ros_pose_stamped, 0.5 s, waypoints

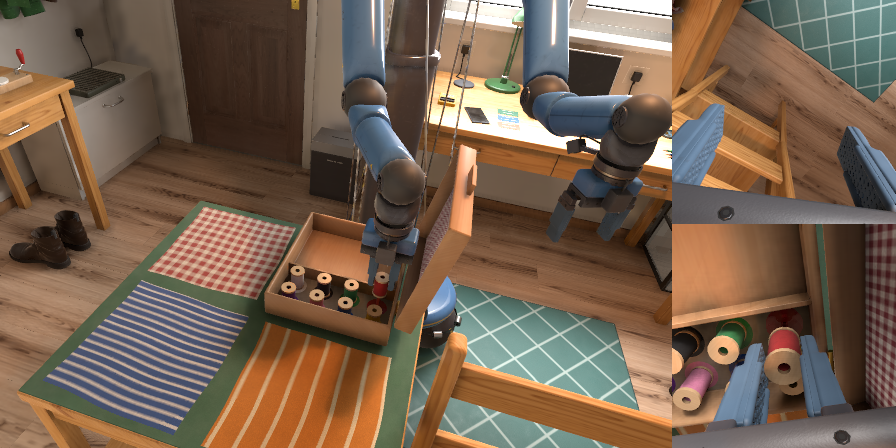R 599 -210 868, 1 0 -100, 40 92 0, 29. L 622 141 995, 0 0 -100, 0 100 0, 94. Base. Camera 1171 -422 1465, -77 15 -62, 13 99 8
right_pose: {position: {x: 0.5988, y: -0.2096, z: 0.8681}, orientation: {x: 0.202, y: 0.979, z: 0.001, w: 0.002}}
right_gripper: {position: 0.0285}
left_pose: {position: {x: 0.6219, y: 0.1406, z: 0.9951}, orientation: {x: 0.000, y: -1.000, z: 0.000, w: 0.000}}
left_gripper: {position: 0.0940}
base: {forward: 0.0000, left: 0.0000, turn_left: 0.000}

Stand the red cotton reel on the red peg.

right_pose: {position: {x: 0.5985, y: -0.2093, z: 0.8607}, orientation: {x: 0.201, y: 0.980, z: -0.003, w: -0.002}}
right_gripper: {position: 0.0176}
